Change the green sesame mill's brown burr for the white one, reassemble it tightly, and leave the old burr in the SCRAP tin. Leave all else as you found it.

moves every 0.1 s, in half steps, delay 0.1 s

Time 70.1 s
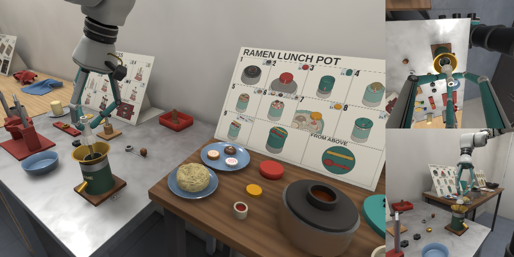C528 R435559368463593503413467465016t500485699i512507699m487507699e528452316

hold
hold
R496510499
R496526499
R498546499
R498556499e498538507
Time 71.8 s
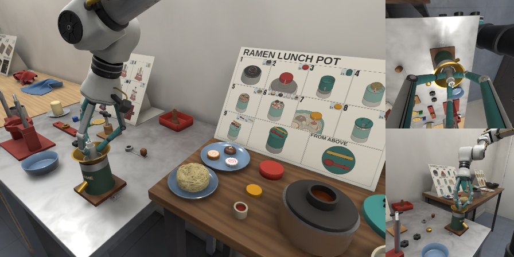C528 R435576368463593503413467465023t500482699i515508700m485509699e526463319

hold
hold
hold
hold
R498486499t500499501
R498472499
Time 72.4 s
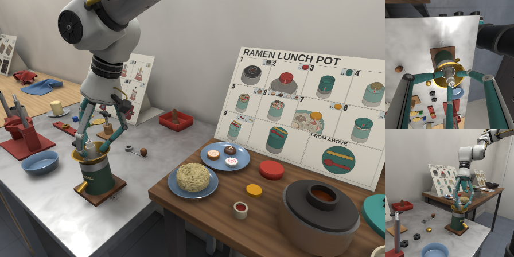C528 R435576368463593503413467465038t500475699i522513700m478513700e526463319

R496450501499500498500
R497438503
R497438513499500496500
R500450525498498494500t500499500i501501500m499501500
R503476549500498492500
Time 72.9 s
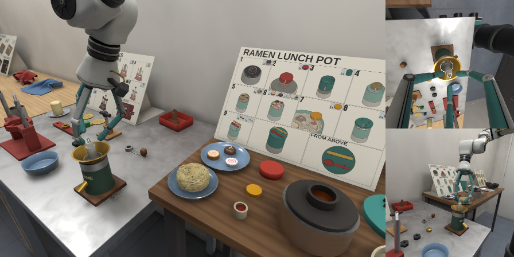C528 R436566369464593503412467465039t500474700i522513700m478513700e527456318

R505502571499498488500
R507532587500498484500i501500500
R507550597499496480500e438514587
R508564599500496475500
R509570601500494475500
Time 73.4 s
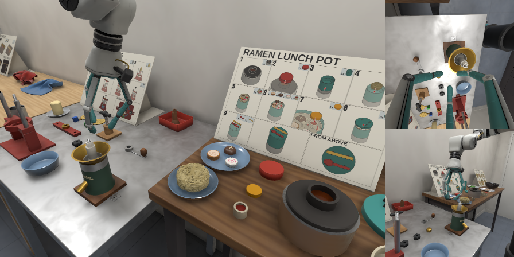C528 R438568383473596502410475464041t500473700i524514700m477514700e519454331

R507576597502496475500
R506578594502496475500
R506576585502496477500
R506570575501496479500e424546556
R504560561500498485500
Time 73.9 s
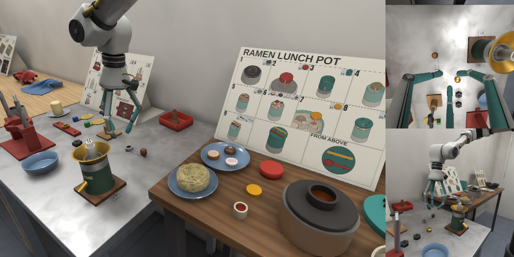C528 R441585405491600500409492460041t500473700i524514700m477514700e501463348

R503550549501498487500
R503538534
R502528522
R499514513501500498500
R497506505501500498500
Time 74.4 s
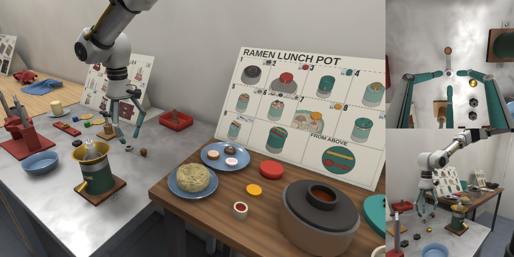C528 R443596415499600500409499459041t500473700i524514700m477514700e490472355

hold
R498498499
hold
hold
hold
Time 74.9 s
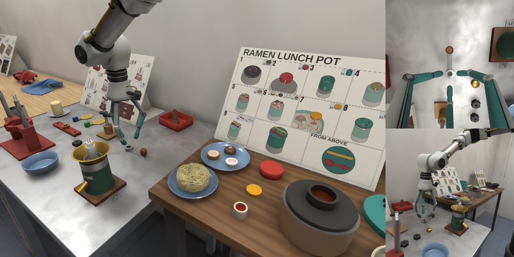C528 R443597416500600500409500459041t500473700i524514700m477514700e489473355

R498508499500498500500
R495520497500496500500
R495534497
R496540499
R498538499
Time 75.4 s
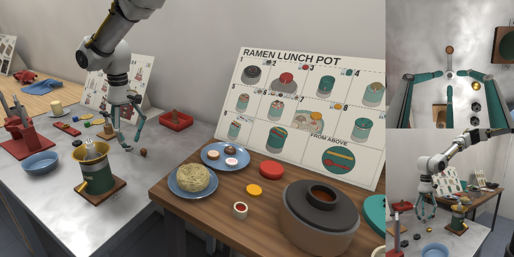C528 R442601416500600500410500457041t500473700i524514700m477514700e488475355

R498528499t500504500i497498500m503498500e487518506
R498516499t500506500i495497500m504497500e491508505
Rt500506500m504497500e495502503
Rt500506500i495497500m505498500
Rt500506500i495497500m505498500
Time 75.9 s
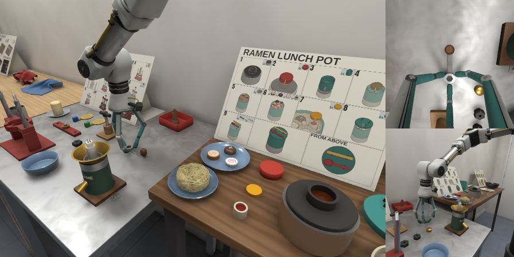C528 R442606416500600500410500457030t500480700i519511700m481511700e486479356

Rt500506500i495497500m505498500
Rt500501500i499500500m504497500
Rt500507497i492495497m507495497
Rt500517493i479488491m519488491
Rt500521492i474485489m524486489
Ri475485489
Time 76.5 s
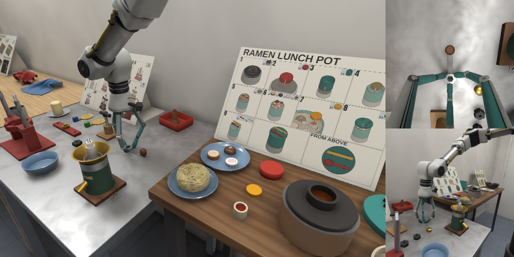C528 R442606416500600500410500457021t500484699i516509700m485509699e486478356

R498498499
R498496499i475484489
R498486499
R497472497500498500500
R497450488501496502500
R495432474501494502500
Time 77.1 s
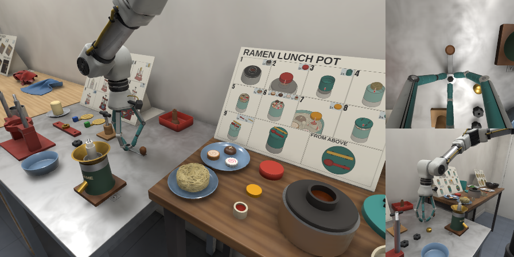C528 R442604415500600500410500457020t500485699i515509699m486509699e487477356

R494416456501490504500
R489408437500486506500e556428470
R488406423500484506500e559420464
R487406414500482508500t500520493i473484488m525485489
R485412407500480508500t500523492i470482486m528483487
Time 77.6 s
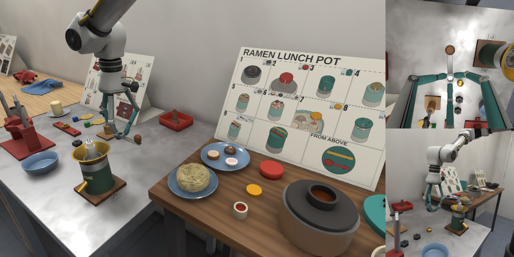C528 R441585404496600501414497449020t500485699i515509699m486509699e498463351

R484416403500480508500t500525490i467480483m531481484
R484422401500480508500t500526489i465479482m533480483
R484428401500482508500e546446446
R485438407500484506500t500523491i469481485m529483486
R485450415499488504500t500524491i467480484m531481485
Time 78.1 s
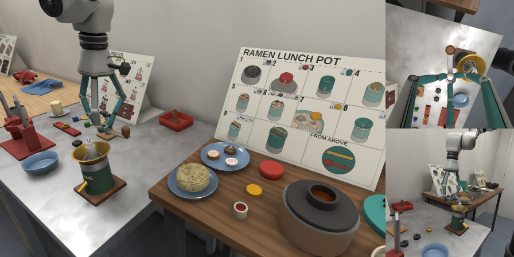C528 R438568383489599502423493437020t500486698i515509699m486509699e510450339

R487468427499490504500t500526490i465479482m533480483
R488482441t500518494i474484488m524485489
R491502459499496502500t500517494i475484489m523486490
R494518477
R495526489498498501500t500518494
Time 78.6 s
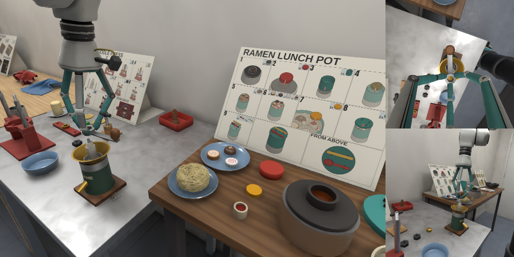C528 R436563369487599501427491432020t500485699i515509699m486509699e516445332

R497524497
hold
R496506499
hold
hold
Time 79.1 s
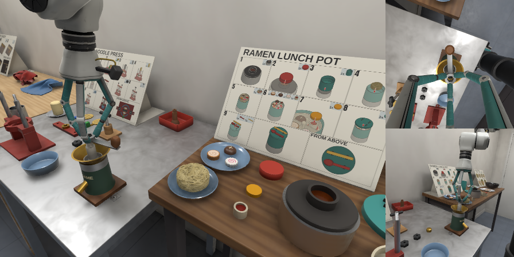C528 R436567368486599500427490432020t500485699i515509699m486509699e516449333

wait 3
R500500500
R502504499501502502500
R502506499
R501506498
R498504499
R494502500500500500500
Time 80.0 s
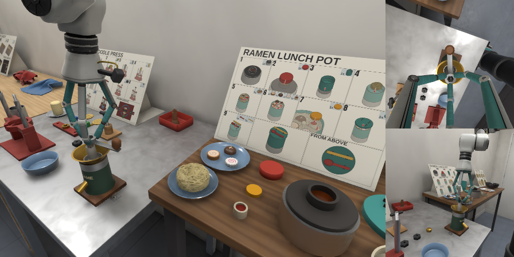C528 R436568368485599501427490433020t500485699i515509699m486509699e517450332

R492500502
R492498502
R492498502
R492498500
R492500500i474485488
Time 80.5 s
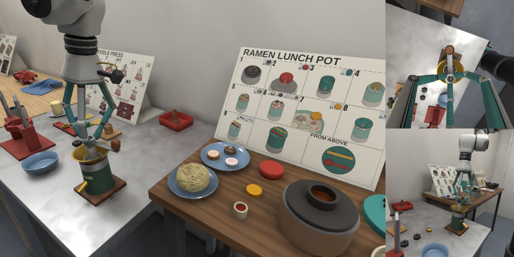C528 R436569368485599501427489433020t500485699i515509699m486509699e517450332

R492500502499500498500
R492502502498500494500t500521493i470484486m526484488
R492502502497500488500t500523491i467482484m530482485
R490504503496500485500t500526490i464480482m533480483
R492506502495500483500
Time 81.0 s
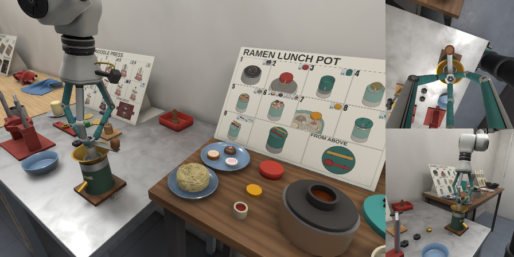C528 R435569368488599500427491433020t500485699i515509699m486509699e514450335

R492508502496500485500
R494508502496500486500
R496506501497500490500t500523492i468482485m529482486
R498504499t500525490i465480482m533480483
R498502499t501518494i473484487m524485489
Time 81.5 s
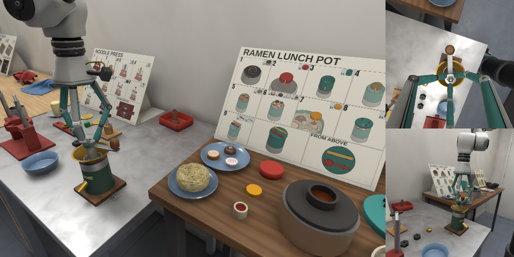C528 R435571368499600497426497433020t500485699i515509699m486509699e507450342

R498502499499500498500t501517494i474485488m523486490
hold
hold
hold
R498498501t500509497i486492495m512493495
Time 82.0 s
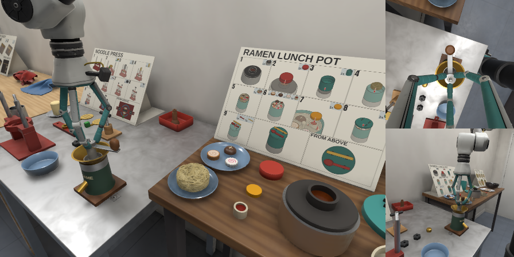C528 R435572368500600496426498433020t500485699i515509699m486509699e507450343

Rt500499500i500500501m500500501
Ri501500500m499500500
R498498499t500499500i501500500m499500500
Rt500498500i501501499m499501499
R498496499t500497500i502501500m498501500
R498486499t500491500i507504500m493504500e503484495
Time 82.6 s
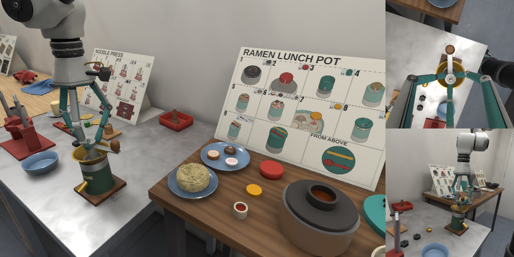C528 R435572368500600496426498433025t500482699i518511700m484510699e507450343

R498474501500498500500i505503500e504474493
R495458505500492500500e498464494
R492452515500484500500e498460494
R485462531501476502500e488470503
R481484544501470502500
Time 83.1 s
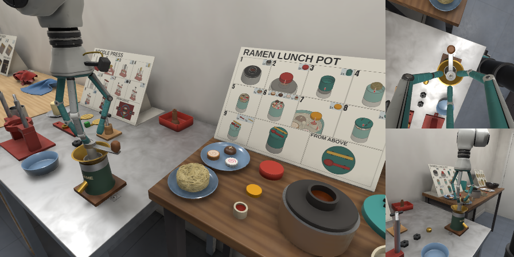C528 R435566369500600497429498430041t500474699i523514700m477514699e506444342

R478506558501464502500t500499500
R479524560502460499500t500501500i499499500m501498500
R478534558502456499500t500506499i492495498m507495498
R479538553502454501500t500501500i499499500m501499500
R480540549502454501500t500506499i491495498m508496498
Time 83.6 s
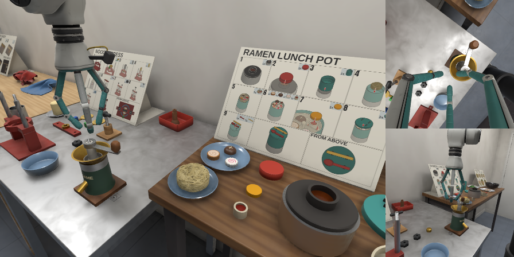C528 R431567381500600497450497413035t500476699i521512699m479512699e500445348

R483540546502454501500t500498501i503502501m497502501
R485542543502456501500
R484544542502456501500e471528522
R482546540502454501500
R484548540504454499500i501500500
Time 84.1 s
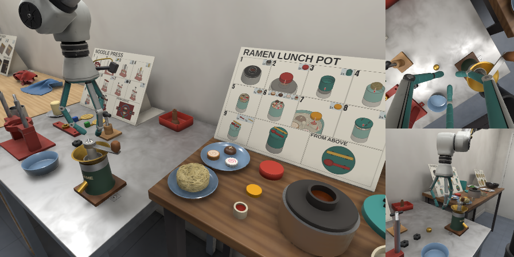C528 R428577391500600498483498401037t500475699i521512699m478512699e493453353

R484552540504454499500
R486554539502456499500
R485556537502458501500
R488556532502462501500
R490554523502468499500e481558507
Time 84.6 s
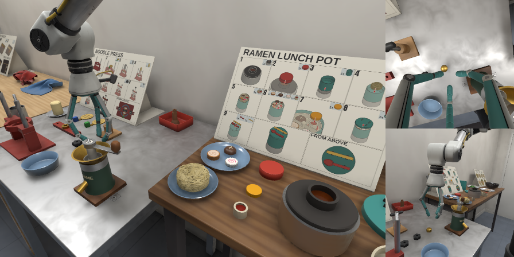C528 R425588400500600499517499402037t500475700i522512700m478513699e485461358

R491548519502472499500e490562501
R492540510502480499500e495554497
R495530505502486499500
R497516503
R498508501
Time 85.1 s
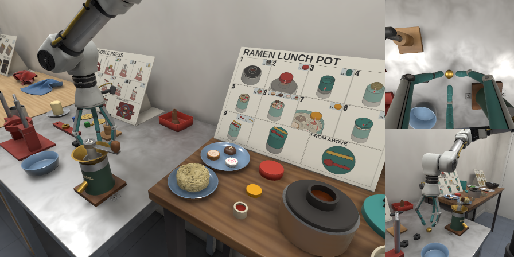C528 R423599404500600499536499407037t500475700i522512700m478513699e483472359

hold
hold
hold
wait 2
R496506501e505514495
R496514501e504528493
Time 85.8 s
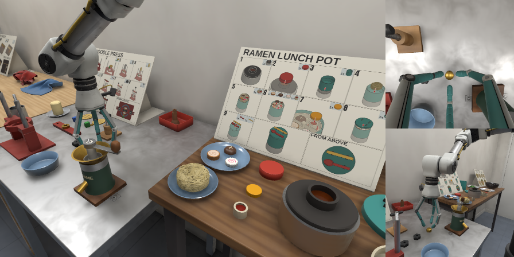C528 R423600404500600500538500407037t500475700i522512700m478513699e482473359

R496524499e504540491
R496528499e502540491
R498526499e498532494
R498520499t500503500i498499500m502499500e497522497
Rt500505500i496498500m503498500
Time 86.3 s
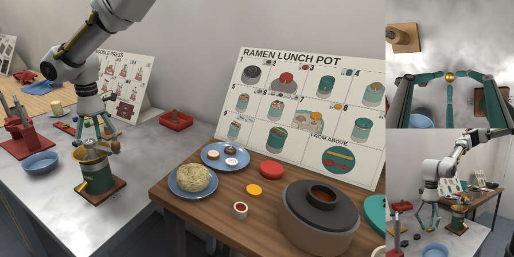C528 R423605404500600500537500407037t500475700i522512700m478513699e483480357

Rt500505500i496498500m503498500
R498500501t500505500i496498500m503498500
Rt500505500i496497500m503498500
Rt500505500i496497500m503498500
Rt500501500i496497500m504498500
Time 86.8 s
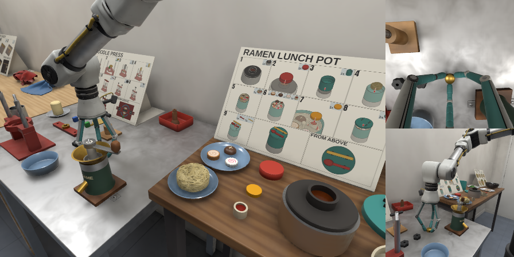C528 R423606404500600500537500407024t500483700i516509700m483510699e483482357

Rt500504498i494497498m505497498
Rt500511496i486492494m513492495
Rt500518493i479488490m521488491
Ri479488490m522488491
Rt500517494i480487491
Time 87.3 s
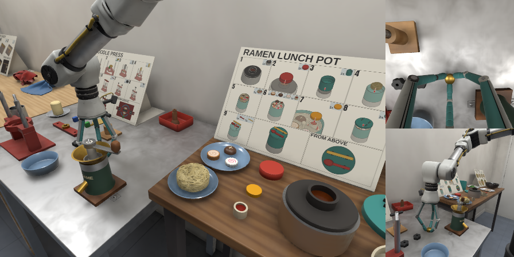C528 R423606404500600500537500407020t500485699i513508699m484509699e483482357

R498496499m521487491
R498486499
R498470499500498500500
R500448494500496500500
R502428485500492500500
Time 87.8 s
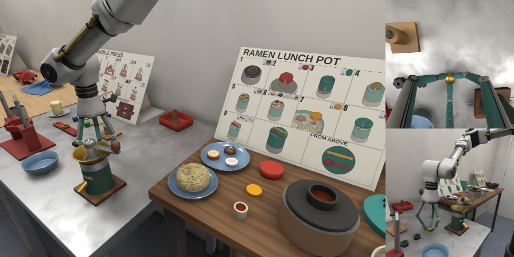C528 R423604404500600500538500407019t500486698i513508699m484509699e483480357

R506408469500488500500
R512398453500482500500
R516394436500480500500e553414475
R522398426500478500500
R525406415498478501500
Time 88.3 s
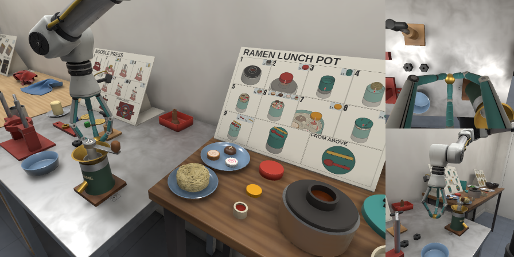C528 R425585397500600501547501412019t500486698i513508699m484509699e492466354

R528414410498478499500
R526424410498480499500
R525436415498482499500
R521452424498486501500
R518468435498490501500
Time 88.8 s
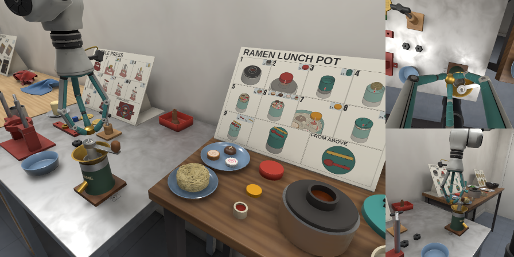C528 R432567378500600501560501420019t500486698i513508699m484509699e505450345

R512486451498494501500
R506498469498496499500
R500502484
R498502492
hold
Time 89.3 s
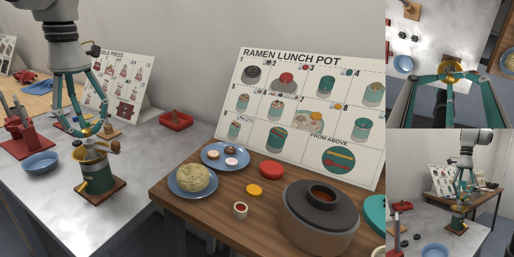C528 R435564368500600500564500423019t500486698i513508699m484509699e510447339

Rt500515495m521486491
hold
hold
hold
R496500501
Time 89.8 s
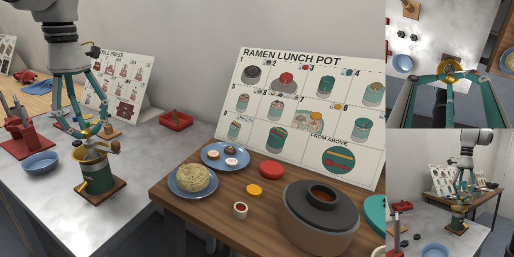C528 R435564368500600500564500423019t500485698i513508699m484509699e510447339

R496502501
R497506503
R497508503
R497508503
R496506501
R498506501
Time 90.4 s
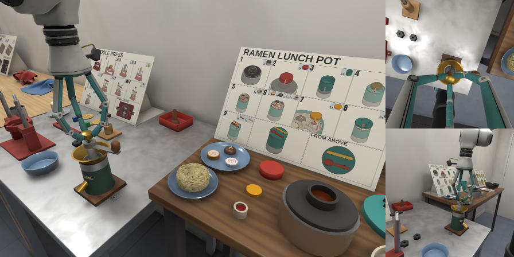C528 R435566368500600500564500423019t500485698i513508699m484509699e509449340

R498506501
R498506501
R496506501
Ri481485491m522487490
R496502501
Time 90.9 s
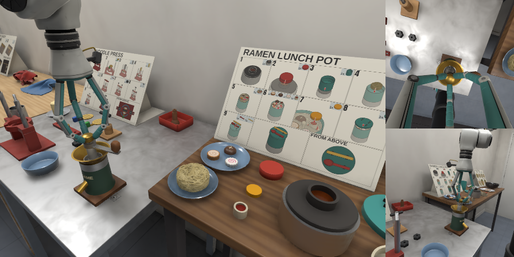C528 R435568368500600500564500423020t500485698i513508699m484509699e509450340

hold
hold
R496500501502544499500
R496500501502590499500t500517495i479485491m523485491
R496500501500622500500e521536484
R496500501500632500500i477487490m521484491
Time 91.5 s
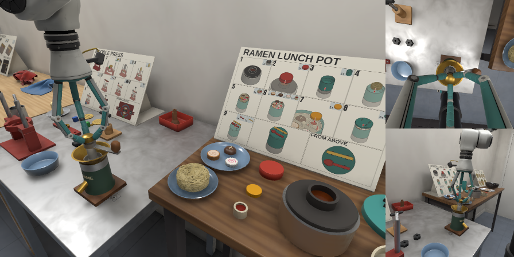C528 R435568368500600500546500411019t500485698i515507699m486510698e510452340

R498500501500634500500
R496500501500634500500i475488490m520484491
R496500501500634500500
R496500501500634500500
R496500501500634500500i474489490m519484491e512536484
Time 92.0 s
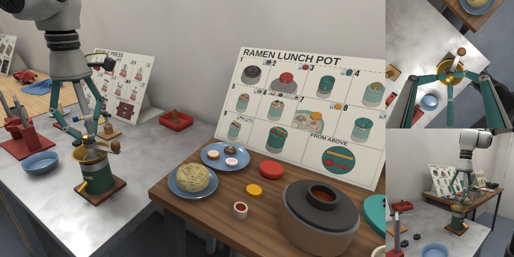C528 R435568368500600500451500413019t500485699i516506699m487509698e514461337

R496500501500634500500
R496500501500634500500
R494500502500636500500t500517494i474490490m518485491
R494500502500636500500
R494500502499634498500i473491489
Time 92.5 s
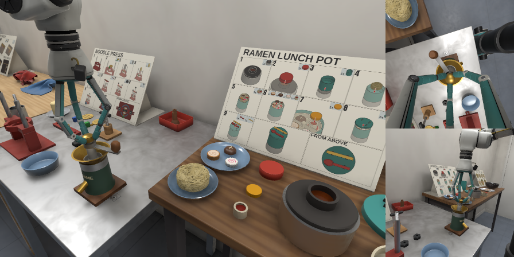C528 R435568368500600500400500495019t500485699i516506699m486508698e516470334

R495500503499634498500
R495500503502634499500e506542482
R497500503502634499500
R497500503502634499500i475491491m520488492
R497500503500636500500
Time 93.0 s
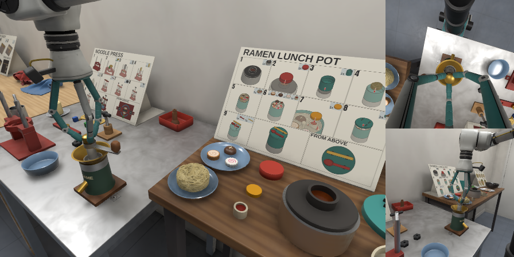C528 R435568368500600500442500582019t500484699i514507698m485506698e516479331

R497500503500636500500e503544479
R497500503502634499500
R497498503502634499500i478489491m523490491
R499500502502634499500
R499500502500636500500e498542478
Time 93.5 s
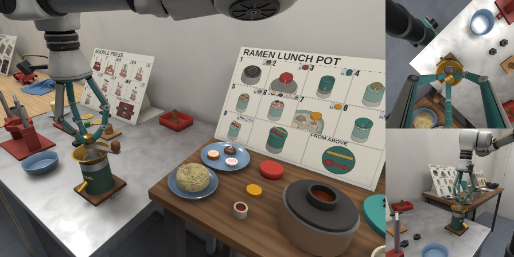C528 R435568368500600500538500592019t500484699i513507698m484505698e516489328

R499500502500634500500
R497500503499628498500t500514495i483491493m518492493
R498498501499590498500t500505498i494497498m506497498
R499498498502540499500t500499500i501500500m500499500
R499498498502470499500t500498500i501500500m499500500
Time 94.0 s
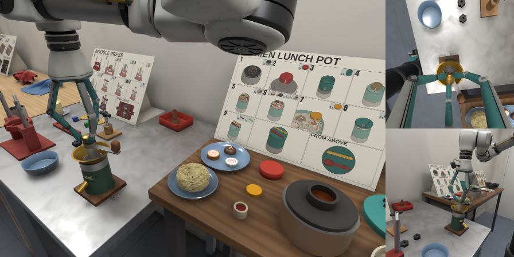C528 R435568368500600499597501524020t500484699i513508699m483507698e514498324

R497500497500416500500t500498500i501501500
R498500499500384500500t500498500i501501500m499501500e512454513
R496498499500372500500t500495500i504502500m497503500
R498498499500370500500i505502500m497504500
R498498499500368500500i504502500
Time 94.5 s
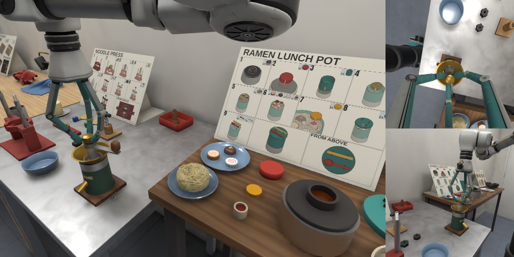C528 R435568368500600500571500571028t500479699i517510699m481508699e516493326

R498498499500370500500m500502501e507452512
R498498499500370500500i501501501
R498498499500370500500
R498498501500368500500m500501500
R496498501500368500500
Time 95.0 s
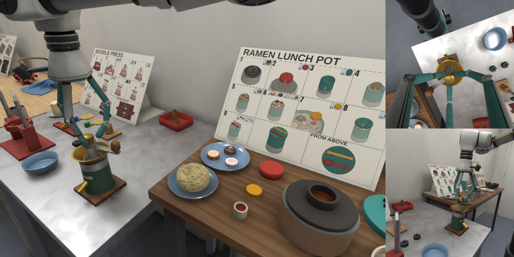C528 R435568368500600500479500598035t500477699i521512700m479511700e517483329

R498498501500370500500e498450515
R498498499499370498500
R498498499499370498500
R496498499500368500500
R496498501500370500500
